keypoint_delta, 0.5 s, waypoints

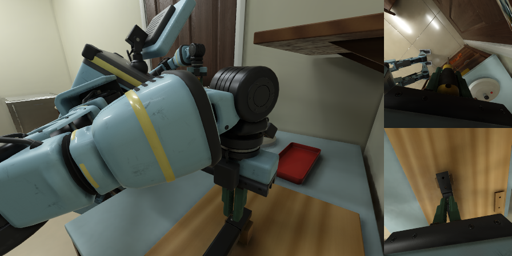R 66 243 241, -1 100 0, 78 1 -62, 8. L 27 119 1030, -2 100 -1, 100 1 -9, 33. Base. Camera 349, -1 33 94, 100 3 0

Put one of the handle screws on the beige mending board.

R508506513509500493497499503 L500500500468499503533500497 B500500500
